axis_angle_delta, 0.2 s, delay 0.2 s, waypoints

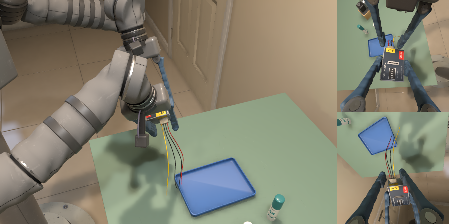R 556 162 226, 10 44 -89, -82 -47 -32, 40. L 508 216 242, 44 -25 -86, -84 -44 -30, 59. Camera 793 -335 807, -30 66 -69, 91 42 1

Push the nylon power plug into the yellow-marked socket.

right position: -6.7 -6.7 3.7; rotation: -0.88 0.05 -0.47 0.2; gripper: 5.8
left position: 4.4 -0.7 0.0; rotation: -0.21 -0.16 0.96 12.8; gripper: 4.9
